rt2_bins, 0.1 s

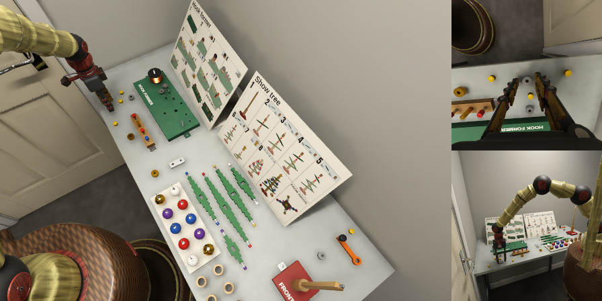R 452 521 32, 0 0 -100, 24 97 0, 40. Base. Camera 350 -272 877, 32 33 -89, 73 -69 1

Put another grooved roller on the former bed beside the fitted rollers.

0 128 128 126 128 128 128 255 128 128 128
